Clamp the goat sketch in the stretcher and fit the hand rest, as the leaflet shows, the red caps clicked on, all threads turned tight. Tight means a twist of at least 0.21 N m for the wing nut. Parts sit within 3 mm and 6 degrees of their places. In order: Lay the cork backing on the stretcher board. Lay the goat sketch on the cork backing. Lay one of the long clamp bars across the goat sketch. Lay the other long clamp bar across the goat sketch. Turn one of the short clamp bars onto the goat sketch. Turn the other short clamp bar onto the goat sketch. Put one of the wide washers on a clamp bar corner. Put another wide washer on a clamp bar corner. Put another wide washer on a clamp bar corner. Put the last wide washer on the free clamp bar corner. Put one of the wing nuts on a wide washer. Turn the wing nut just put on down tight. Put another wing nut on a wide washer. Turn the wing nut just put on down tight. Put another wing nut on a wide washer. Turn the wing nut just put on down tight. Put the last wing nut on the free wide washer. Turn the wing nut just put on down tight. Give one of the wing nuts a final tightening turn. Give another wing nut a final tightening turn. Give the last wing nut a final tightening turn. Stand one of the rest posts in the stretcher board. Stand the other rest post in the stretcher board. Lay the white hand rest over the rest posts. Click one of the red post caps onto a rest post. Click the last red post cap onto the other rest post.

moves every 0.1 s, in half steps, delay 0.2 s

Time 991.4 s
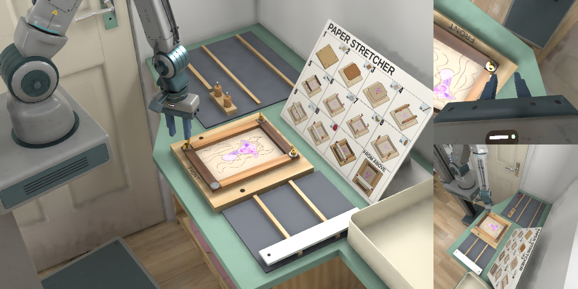C540 R459753562499600500408500540034e434610570

R489500447
R469500456
R458500475
R458500503
R468500528
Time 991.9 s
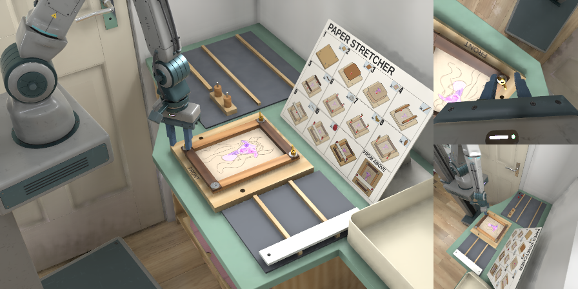C540 R459753551500600500408500539034e437610562

R485500545
R508500556
R529500548
R542500531
R542500501
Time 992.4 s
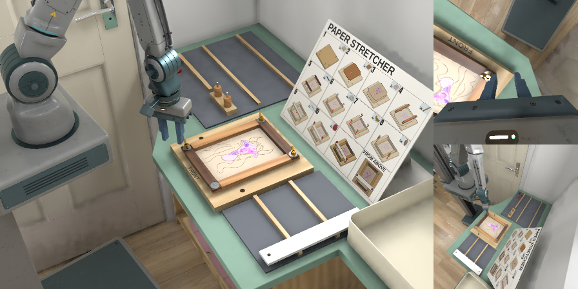C540 R455753559500600499408500540034e434608565

R534500476
R519500459
R498500446
R475500450
R460500467
